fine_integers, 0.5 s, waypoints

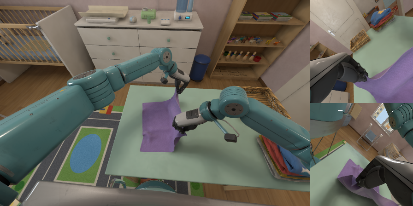R 349 -85 924, 0 0 -100, 8 100 0, 0, tips 7 40 124, 18 44 123, 4 53 127. L 578 -84 922, 0 0 -100, -25 97 0, 0, tips 13 -42 125, 24 -47 125, 4 -52 127. Base. Camera 137 7 1374, 61 5 -79, 9 -100 0
34932,-8487,92415,-1233,-31379,51,0,682,4009,12424,1808,4375,12295,412,5312,12654,57789,-8360,92186,3925,-31156,-71,0,1252,-4223,12537,2379,-4727,12470,365,-5176,12695,0,0,0

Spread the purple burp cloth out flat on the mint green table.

34969,-11776,89975,-1241,-31394,413,0,1676,6163,11668,1918,3502,11901,470,4354,12181,57928,-11670,89870,3929,-31203,299,0,1736,-6605,11626,1950,-3430,11826,465,-4209,12203,-6,-47,-1
